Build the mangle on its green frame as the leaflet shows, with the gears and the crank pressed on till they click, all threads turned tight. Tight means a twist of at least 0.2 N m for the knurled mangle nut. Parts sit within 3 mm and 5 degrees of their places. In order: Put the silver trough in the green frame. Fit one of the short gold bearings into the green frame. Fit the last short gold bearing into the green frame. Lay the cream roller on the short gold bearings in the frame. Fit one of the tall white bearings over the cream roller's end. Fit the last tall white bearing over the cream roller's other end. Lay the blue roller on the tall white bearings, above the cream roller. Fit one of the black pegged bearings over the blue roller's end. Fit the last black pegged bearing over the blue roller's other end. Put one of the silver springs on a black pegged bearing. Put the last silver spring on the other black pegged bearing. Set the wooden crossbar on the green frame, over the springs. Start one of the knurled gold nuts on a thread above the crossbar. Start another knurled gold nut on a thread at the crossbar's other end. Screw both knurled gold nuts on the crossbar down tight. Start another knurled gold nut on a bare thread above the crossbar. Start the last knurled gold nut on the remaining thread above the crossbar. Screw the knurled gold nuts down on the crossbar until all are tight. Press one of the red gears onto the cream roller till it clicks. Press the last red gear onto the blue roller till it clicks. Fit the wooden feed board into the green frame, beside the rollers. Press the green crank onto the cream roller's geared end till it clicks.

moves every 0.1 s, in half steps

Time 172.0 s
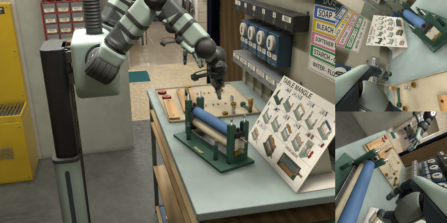C522 R543624597522597504499496600013t513522604i513557605m505537562r492534555e491533578 L525624703514598511426502567081t512509604i520411605m505411605r492466555e462527699

L555538495499478503500t500488501i500509501m500510500
L567546494499474503500t500489500i500510500m500511500
L575552493498470501500t500489500i500510500m500511500
L577554493496468501500t500489500i500510500m500511500
L577552493496468501500t500488500i500511500m500511500
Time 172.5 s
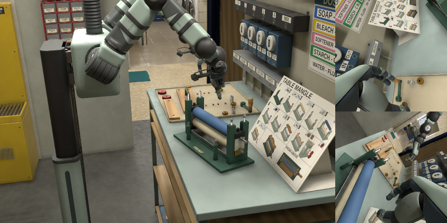C522 R543624597522597504499496600013t513522604i513557605m505537562r492534555e491533578 L543637702508599512412501547051t512491605i520427606m505428605r492466555e476538696

L578552495498470501500t500494500i500511500m500511500
L578554495498470501500t500496500i500511500m500510500
L578554495496468501500t500497500i500505500m500505500
L575552493498470501500t500497500i500504500m500503500
L568548496498472501500t500499500m501500500
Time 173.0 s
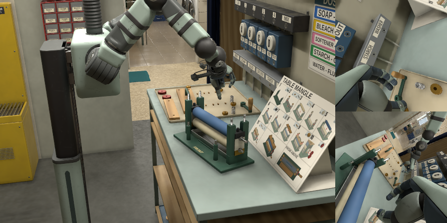C522 R543624597522597504499496600013t513522604i513557605m505537562r492534555e491533578 L564651700502599511402500521030t512483605i520440606m505440605r492466555e489555692

L553536496498478501500t500496499i500504499m500503499
L535526499500484500500t500499500i500501500m500501500
L516514499499492498500t500497500i500501500
Lt500500501i500499500
hold
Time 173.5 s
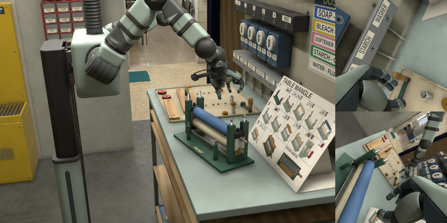C522 R543624597522597504499496600013t513522604i513557605m505537562r492534555e491533578 L573657700501599510400500508026t513480605i520442605m505441605r492466555e493565691

L498500501
Lt500500499
L498504501
L497518497
L495538491
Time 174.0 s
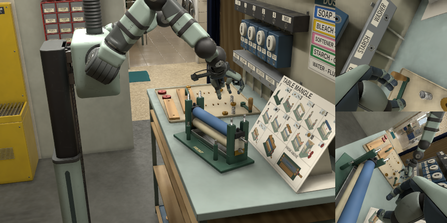C522 R543624597522597504499496600013t513522604i513557605m505537562r492534555e491533578 L573659699501599510400500508026t513480604i520442605m505441605r492466555e494566691

L494560487
L495572485
L496572489
L497560497
L496542501
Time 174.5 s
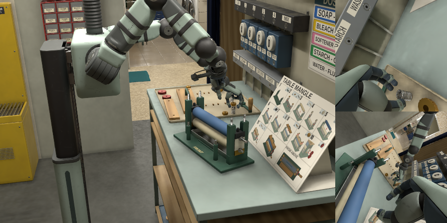C522 R543624597522598504499496600013t513522604i513557605m505537562r492534555e491533578 L573675697501599510400500508026t513480604i520442605m505441605r492466555e497578690

L496528501
L498514501
hold
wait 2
Lt500498500i500503500m500503500
Lt500496500i500504500m500505500
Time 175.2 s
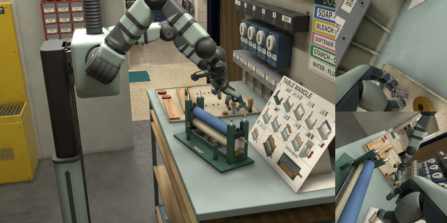C522 R543624597522597504499496600013t513522604i513557605m505537562r492534555e491533578 L573678697501599510400500508026t513480604i520442605m505442605r492466555e497581690

Li500504500
Lt500497500i500504500m500505500
Lt500497500i500503500
Lt500497500
Lt500501500
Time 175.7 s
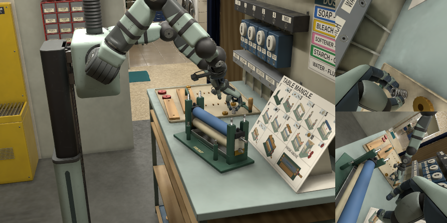C522 R543624597522597504499496600013t513522604i513557605m505537562r492534555e491533578 L573678697501599510400500508015t513475604i520447605m505448605r492466555e497581690

Lt500496499i500502499m500502499r500500499
Lt501492498i500504499m500504498r500500497
Lt501490497i499505498m500505498
L497492499i499505499
L497474499r500500498
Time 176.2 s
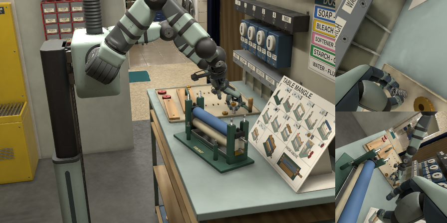C522 R543624597522598504499496600013t513522604i513557605m505537562r492534555e491533578 L573677697501599510400500508012t513473603i520448605m505449604r492466552e497581690

L498450501i499505499r500500498
L498428501r500500498
L488414502498504501500r500500498
L471408503498512501500
L454414506500522500500r500499498
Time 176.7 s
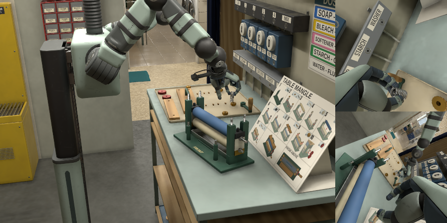C522 R543624597522598504499496600013t513522604i513557605m505537562r492534555e491533578 L569656697502600510401501514012t513474603i519449605m505450604r492466550e493563691

L438428509500530500500
L426440510500534500500
L422444512501536502500r500499498
L424446511501538502500
L424446511500538500500
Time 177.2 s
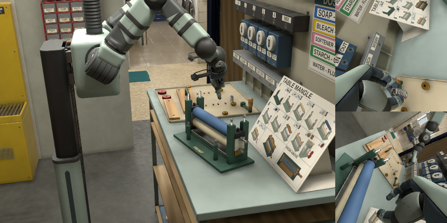C522 R543624597522598504499496600013t513522604i513557605m505537562r492534555e491533578 L550640700505599509411500545012t513474603i519449605m505450604r492464547e482544696

L422446512500536500500
L421446510501536502500
L424448511501536502500
L426450510501536502500
L436456509501532502500
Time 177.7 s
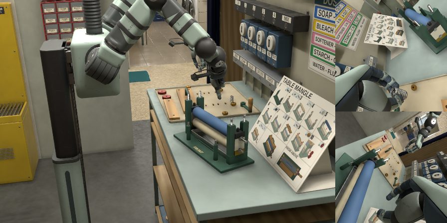C522 R543624597522598504499496600013t513522604i513557605m505537562r492534555e491533578 L532627702508599507428501569012t513474603i519449605m505450604r492464547e468532701

L452466507501524502500
L470480505500514500500
L486494502498506501500
hold
hold
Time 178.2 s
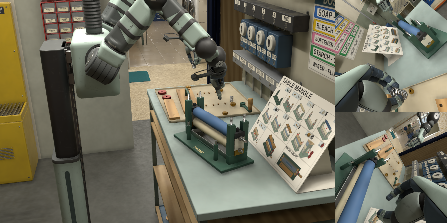C522 R543624597522598504499496600013t513522604i513557605m505537562r492534555e491533578 L526622703508600506437501577012t513474603i519449605m505450604r492464547e463528703

hold
Rt500499501i499501501m500500501
Rt499493502i500509502m499500510
Rt499481502i502520502m499509528
Rt500473499i505526499m498532539
Rt500475497i504522497m500552531
Ri505513497m501539515
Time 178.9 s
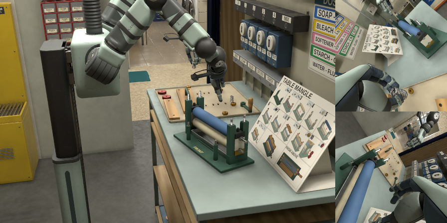C522 R543624597522598504499496600064t512497605i517583606m504564603r492534555e491533578 L526622703508600506436501577012t513474603i519449605m505450604r492464547e463529703

Rm502523502
Rm501509500
hold
Rm500503500
B500501502
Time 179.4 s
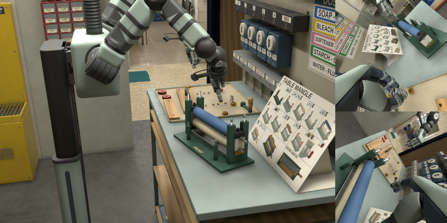C522 R543624597522597504499496600081t512490603i520589604m505589605r492534555e491533578 L526622703508600506436501577012t513474603i519449605m505450604r492464547e463529703

B501508512
B502519529
L496502508500500500500t500492498i500506498 B502531546
B502539557
B502541561
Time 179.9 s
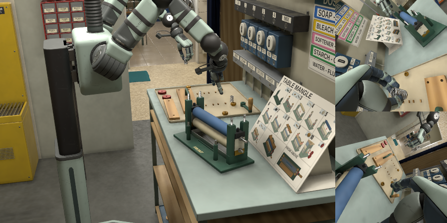C522 R545624625521598507487496599081t512489603i520589604m505590605r492534555e495533600 L514622727507600507428500569012t512474604i520449605m505450604r492464547e452528720

B502538557
B501531546
B501520530
B501509514
B503509515
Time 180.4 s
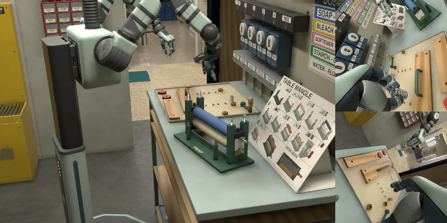C522 R541623658520597509473497596081t512489603i520589604m505590605r492534555e496533625 L496622756506600507418501558012t512474604i521450605m505450604r492464547e437528738

L504500492 B507518529
B510530547
B512538559
Lt502491498m499505499 B512541562
B512538557
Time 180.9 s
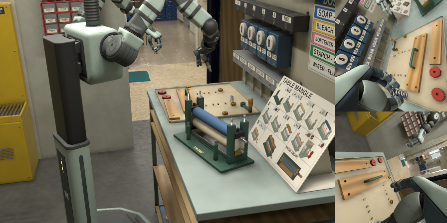C522 R536624697518598513456496590081t512489603i520589604m505590605r492534555e497533657 L476622785504600508410500543011t512474604i521450605m505450605r492464547e419529757

B509529545
B506517528
hold
hold
hold
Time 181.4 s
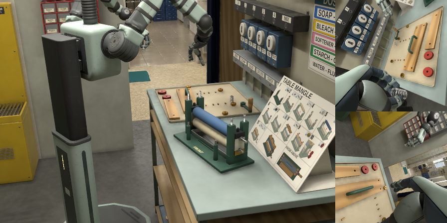C522 R531624716517598514449496586081t512489603i520589604m505590605r492534555e496533673 L462622798504600509406501535011t512474604i521450605m505451605r492464547e409528766

Lt502492498m500503499
hold
hold
hold
Lt501493498
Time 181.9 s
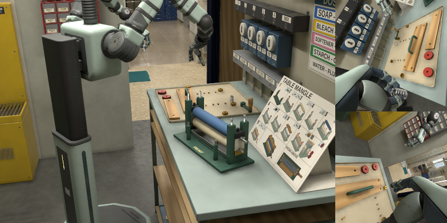C522 R531624716517598515449496586081t512489603i520589604m505590605r492534555e496533673 L463622798504600509406500535011t513474604i521450605m505451605r492464547e409528766

hold
Li498504499
R503504501500502500500t500507501i500497501m500497500
R512510505500510500500t500511501i500494501m500494500
R524520509499518503500t500513501i500491501m500491500
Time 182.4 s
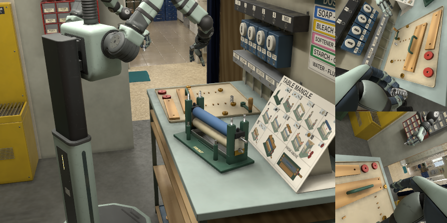C522 R532625716517598514451496587078t512495604i520586605m505587605r492534555e496533673 L463622798504600509406500535012t513474604i519449605m505451605r492464547e409528766

R536528516499526503500t500512500i500490500m500489500
R546532519499532503500t500511500i500490500m500489500
R548534521499534503500t500511500i500490500m500489500
R548534521499534503500t500511500i500490500m500489500
R548534521499534503500t500507500i500489500m500489500 Lt500493498
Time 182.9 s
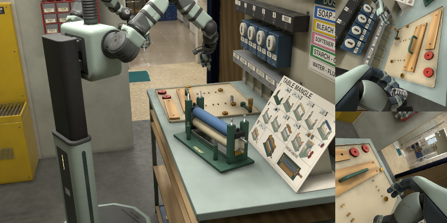C522 R543632721517598508475497597048t512511604i520572606m505572605r492534555e502540677 L463622798504600509406500535012t513474604i519449605m505451605r492464547e409528766

R548534521499536503500i500489500m500489500
R550536520499536503500t500503500i500495500m500495500
R551536522499534503500i500496500m500496500
R548536521499534503500t500503500m500498500
R548534521501536502500i500497500
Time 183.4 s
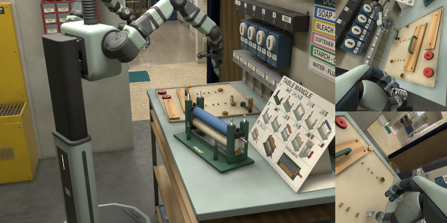C522 R557641726515599501507498600030t512518604i520560606m505560605r492534555e507548681 L463622798504600509406500535012t513474604i519449605m505451605r492464547e409528766

R548534521501536502500t501500500i500499500
R550534520501534502500t500501500
R550536520501534502500
R550536520501534502500t500501500
R546534519501534502500
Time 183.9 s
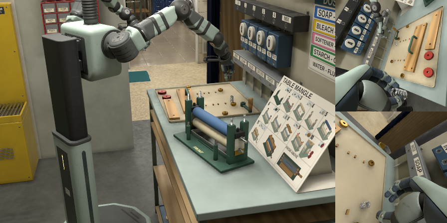C522 R572652733511599496541499591027t512519604i520559606m505559605r492534555e511560686 L463622798504600509406500535012t513474604i519449605m505451605r492464547e409528766

R541528517501530502500 Lt499494498m501503498
R531522513501522502500
R519514509501514502500
R507508502500508500500 Lt501490498i500505499
Li500505498m499504498
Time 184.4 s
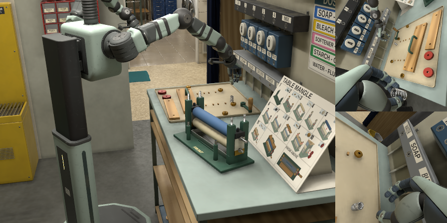C522 R579657736508599494557500582027t513519604i520559606m505559605r492534555e513568688 L463622798504600509406500535012t511475604i519450605m506450605r492464547e409528766

hold
Lt501492498
Lt502493498i499504499m500503499
Lt502494498i499503499
R499502498
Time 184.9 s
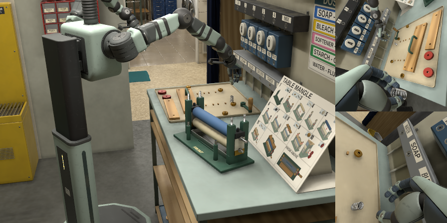C522 R579657736509599494558500582027t513519604i520559606m505559605r492534555e513568688 L463622798504600509406500535012t512474604i520450605m505450605r492464547e409528766

Lt501493498i499504499
Lt501491498i499505499m500504499
Lt501490497i499506498
Lm500505498
Lt501492498i499505498m500504498
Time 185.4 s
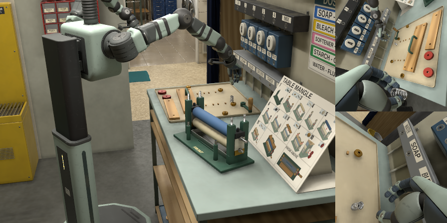C522 R579657736509599494557500582027t513519604i520559606m505559605r492534555e513568688 L463622798504600509406500535011t512474604i520450605m505450605r492464547e409528766

R497514499 Lt501493499i499504499m500503499
R494534502500498500500
R492556507
R490572509 Lt501495499i500503499m500502499r500500501
R494572506 Lt501496499
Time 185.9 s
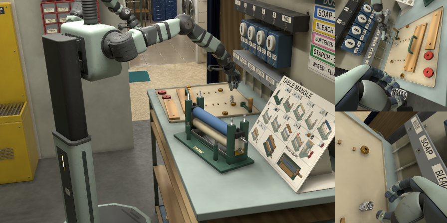C522 R578668737509599494557500582027t513519604i520559606m505559605r492534555e514576690 L463622798504600509406500535012t512475605i520450605m505450605r492464547e409528766

R496562501 Lt501497499i500502499m500501499r500501502
R497546499 Lt500498499r500501503
R497532499 Li499501500r500501503
R497516499 Lt501497499m500501500r500501503
Lt501493498i499503499m500502499r500500502
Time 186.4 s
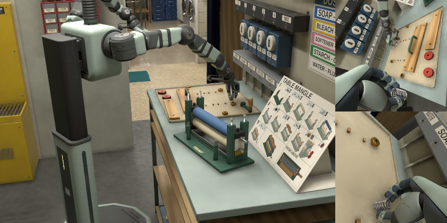C522 R578679737509599494557500582027t513519604i520559606m505559605r492534555e515586690 L463622798504600509406500535013t512475604i520449605m505450605r492466551e409528766

Lt501490497i499505498m500504498r500499499
Lr500500498
Rt500501500i500498500m500499500 Lt501489497i499506498m500505498r500500498
Rt500504500i500495500m500496500 Lr500499498
Rt500505500i500494500m500495500 Lr500499498
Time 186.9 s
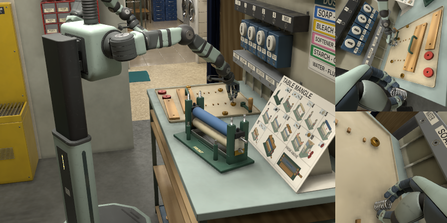C522 R578679737509599494557500582022t513521604i520556606m505557605r492534555e515586690 L463622798504600509406500535011t513474604i519450605m506451605r492465549e409528766

Rt500505500i500495500m500495500
Rt500504500m500496500
Rt500502499i500498499m500499499
Rt501506498i500495499m500497499r500500498
Rt501507498
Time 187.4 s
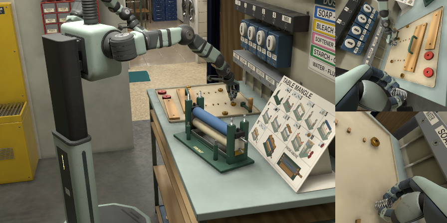C522 R578679737509599494557500582013t513526604i520552606m505552604r492534554e515586690 L463622798504600509406500535011t513474604i519450605m506451605r492464548e409528766

Rt500505499i500496499m500499500r500500497
R499486498i499495498m500499499
R499464498t501506499m500498499r500500498
R497436499r500500498
R495416497500498500500t502507498r500500498
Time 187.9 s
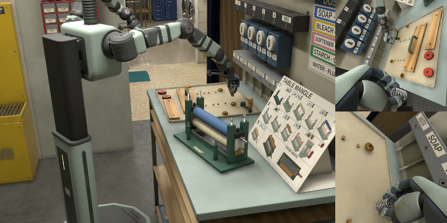C522 R578669737509599494557500582012t512526604i520551605m505551604r492534551e514579690 L463622798504600509406500535011t513474604i519450605m506451605r492464548e409528766

R482408491500490500500t502507498i499495499m500498500r500500498
R467410481500480500500
R451426471500470500500t502507498r500501498
R444442467500464500500t502508498i499493498m500497499
R441452464498462501500t502510497r500501498
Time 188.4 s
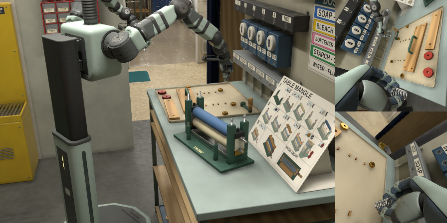C522 R567649731511599497536499593012t513527604i520551606m505550605r492535548e510557685 L463622798504600509406500535011t513474604i519450605m506451605r492464548e409528766

R441456464498460501500
R439456465501460502500i498493498m500496499r500501499
R439454465501462502500
R441454464500462500500
R439456465498460501500t501508498m500497499
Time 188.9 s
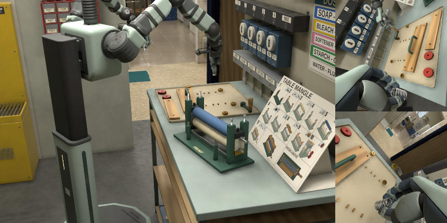C522 R551636722511599500501500600011t513527604i520551606m505550605r492536547e504544678 L463621798504600509406500535011t513474604i519450605m506451605r492464548e409528766

R439456465498460501500t501507498i499494498m500498498
R439456465501460502500t501506499m500498499
R441456464501462502500t501505499i500495498m500499499
R443458465498464501500t501507498
R453466471498470501500
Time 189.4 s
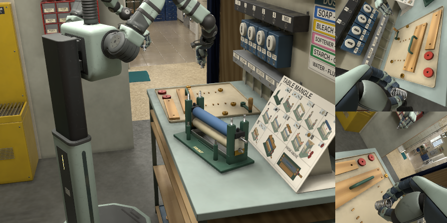C522 R536624714510599504467500594012t513526604i520551605m506550604r492536547e497534672 L463621798504600509406500535011t513474604i519450605m506451605r492464548e409528766

R464476480500476500500
R479488488501486502500t501508498i498494498m500498499
Rt501507498
R499500498
hold
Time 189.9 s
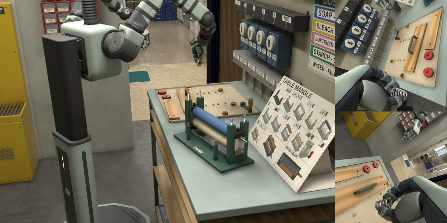C522 R533622712509599505459500591012t513526604i520551605m506550604r492536547e495531670 L463622798504600509406500535011t513474604i519450605m506451605r492464548e409528766

Ri499494499
B499497499
B496490498
B492482496
Rt501506499i500495498 B488473494
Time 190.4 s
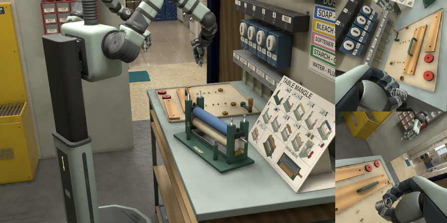C522 R534622706509599504460500592012t513526604i520551606m506550604r492536547e497531666 L465622793504600509406501535011t513474604i519450605m506451605r492464548e411528762

Rt501505499m500499500r500500501 B484465491
B481458490
Rt501505499i499497499r500499502 B478453489
Rt501504499 B476448488
B474443486
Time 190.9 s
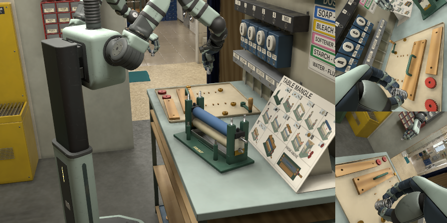C522 R543622674509599504464500593013t513525604i520551606m506550604r492535549e503531638 L477622764504600509408501539011t513474604i519450605m506451605r492464548e420528738

Rr500500501 B473439485
Rr500500501 B471437485
B470436485
B470436484
B471437485
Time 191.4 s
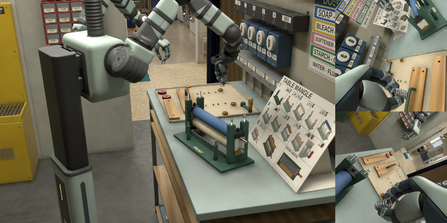C522 R552622629510599504469499595013t513525604i520551606m506550604r492535550e510531597 L491621723505600509410500544011t513474604i519450605m506451605r492464548e433528701

B472439485
Rt501505499 B474441486
B476446487
B478451489
B481457490
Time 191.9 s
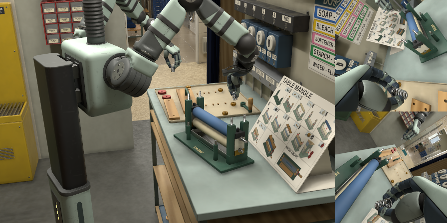C522 R558622591510599503474499597013t513525604i520551606m506550604r492535550e514532559 L502621688505600509413500549011t513474604i520450605m506451605r492464548e443528667

B484464491
B487472493
Rm499500500 B490480495
B495488497
hold
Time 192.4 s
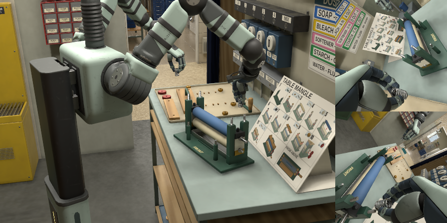C522 R559622576510599503476499597013t513526604i520551606m505550605r492535550e515532542 L506621673505599509414500550011t513474604i519450605m506451605r492464548e447528652

hold
hold
Ri499496499m500499500
R496500495499500498500
hold
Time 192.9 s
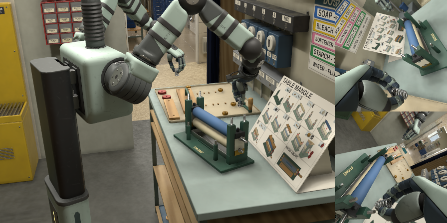C522 R559622576510599503476500597012t513526604i520551606m505550605r492535550e515531543 L505621674505600508414500550011t513474604i519450605m506451605r492464548e447528652

Rt501504499
hold
hold
hold
R497502497500496500500t501503499r500500501 L507502481500508500500
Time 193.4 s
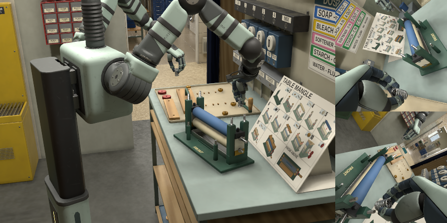C522 R559622576510599502476500597013t513525604i520551606m505550605r492535550e515531543 L506622674505600508414500551011t513474604i519450605m506451605r492464548e447528652

R497506497500494500500 L516506464500518500500
R497508499501490502500i500497499 L528508447498526501500
R497510499501486502500t501505499i500496499 L534510435498532501500
R497512497501484502500t501507499m501499499r500500499 L538510427498536501500
R495512497501482502500t501508498i499495498m500498498r500500498 L538510426496536501500
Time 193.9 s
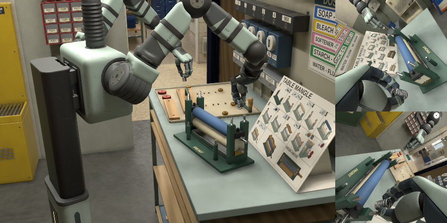C522 R559624576508600504464499593012t513526604i521551606m505550604r492535551e518534542 L514624658506600505431501572011t513474604i519450605m506451605r492464548e454531650

R493514498503482503500m500498499 L538510426496536499500
R495516497501482504500t501505499i499495499 L536512428497536499500
R495528497501488502500i499496499m500499500 L531512438498530501500i500505498m499504499r500499499
R497536499500494500500t501506499i499495499 L523514453498522501500
R496538499t501505499i499496499 L512526471497514499500
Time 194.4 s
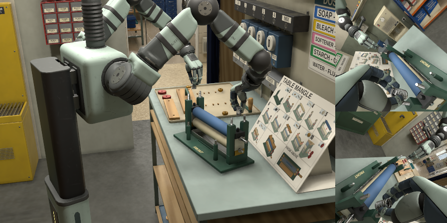C522 R558631576506600506454498589012t513526605i520551606m505550604r492535549e523539542 L523627642507600501453502588011t513474604i520450605m505450605r492464547e463537647

R496534501t501504499r500500501 L502542487
R496528501 L497546497
R497520499t501503499i499497499m501500500r500500502 L498538501
R497512499m500501500 L498522501502500499500
Rt500503499r500499502
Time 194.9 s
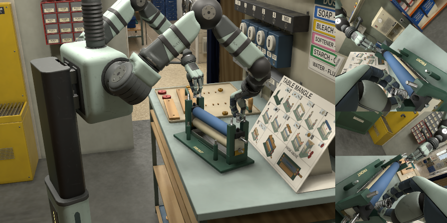C522 R558636576506600506454498589013t513525605i520551606m505550604r492535551e526542544 L523636641507600500454503589011t513474604i521450605m505450605r492463547e467542648

L496502499
Rt500505499m500499500
Rt501507499i499496499m500498500
Rt502508498i499495498m500497499r500501498
R497508499m500498499 L498510501
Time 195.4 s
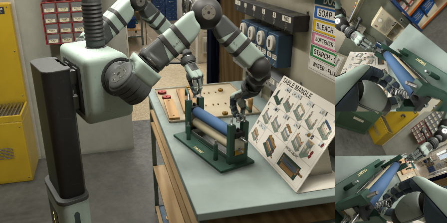C522 R558636576506600506454498589012t512526604i520551606m505550605r492534552e526542544 L523636641507600501454502589011t513474604i521450605m505450605r492463547e467542648

R496524499502500499500t501505499i500496499m500499500 L496524501
R496534501t501504499 L495532504
R498532501 L495532504
R500526500 L496526501
R497520499t501503500i499497499r500500501 L496520499
